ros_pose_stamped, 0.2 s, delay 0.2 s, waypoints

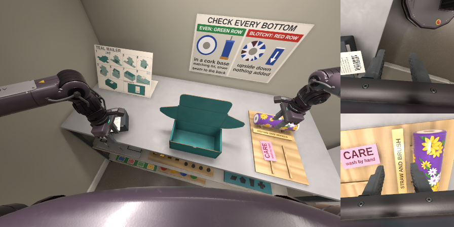R 474 -550 137, 0 0 -100, 97 -26 0, 44. L 382 251 171, -10 -11 -99, -99 -3 11, 41. Base. Head 0 54. Camera 128 0 706, 58 0 -82, 0 -100 0
right_pose: {position: {x: 0.4745, y: -0.5501, z: 0.1374}, orientation: {x: 0.794, y: 0.608, z: 0.001, w: 0.000}}
right_gripper: {position: 0.0441}
left_pose: {position: {x: 0.3819, y: 0.2510, z: 0.1709}, orientation: {x: 0.716, y: -0.694, z: 0.000, w: 0.075}}
left_gripper: {position: 0.0405}
base: {forward: 0.0000, left: 0.0000, turn_left: 0.000}
head: {pan: -0.001, tilt: 0.951}

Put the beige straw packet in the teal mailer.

right_pose: {position: {x: 0.4718, y: -0.5679, z: 0.0844}, orientation: {x: 0.791, y: 0.612, z: -0.002, w: 0.000}}
right_gripper: {position: 0.0411}
left_pose: {position: {x: 0.3820, y: 0.2505, z: 0.1709}, orientation: {x: 0.717, y: -0.693, z: 0.000, w: 0.076}}
head: {pan: -0.003, tilt: 0.947}
